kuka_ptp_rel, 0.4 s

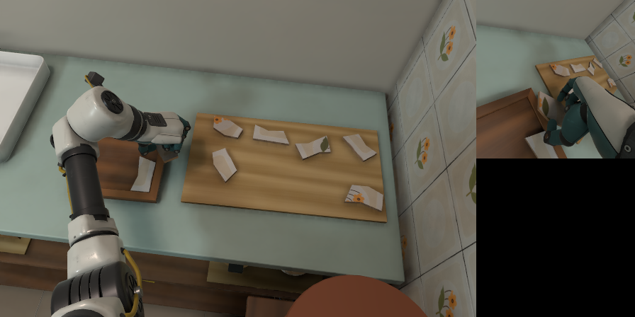R joints 27 8 66 -29 -86 82, 511 -402 52, 1 0 -100, 10 -100 0, 24, tips 17 20 107, 16 73 108, 6 45 64, -10 43 56, -22 42 51. Torso joints 389. Base. Camera 25 -333 779, 47 -24 -85, -39 -92 4

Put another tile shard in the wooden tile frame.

PTP_REL {A1 6.45, A2 -7.88, A3 -11.96, A4 -2.81, A5 -12.34, A6 26.65}
GRIP(8.8)
